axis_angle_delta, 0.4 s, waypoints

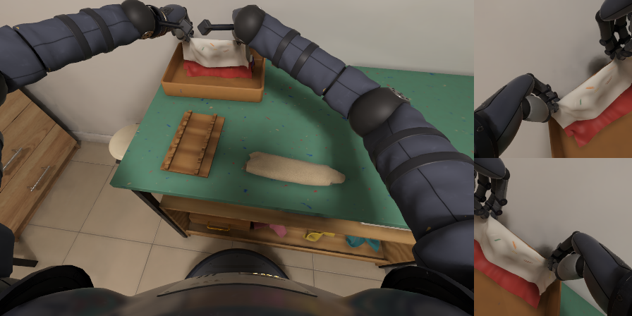R 768 -5 909, 44 3 -90, 90 4 44, 0, tips 14 46 122, 18 57 126, 4 53 125, -12 48 122, -27 50 110. L 786 158 909, 43 -12 -90, -87 23 -44, 0, tips 15 -46 122, 23 -56 126, 5 -52 125, -13 -47 122, -28 -49 109. Base. Head 0 58. Camera 119 0 1262, 53 0 -85, 0 -100 0

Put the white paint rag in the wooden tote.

right position: -1.7 0.3 -1.3; rotation: 0.01 1.00 0.02 1.7; thumb: 0.5 2.4 -1.2; index: 0.2 -2.1 -0.9; middle: 0.1 -0.8 -0.4; ring: 0.0 0.0 0.0; little: 0.0 0.0 0.0
left position: -1.7 0.2 -1.3; rotation: 0.17 0.98 0.04 1.8; thumb: 0.4 -2.4 -1.3; index: -0.4 2.0 -0.9; middle: 0.0 0.9 -0.5; ring: 0.0 0.0 0.0; little: 0.0 0.0 0.0
base: 0.0 0.0 0.0
head: 0.1 0.0
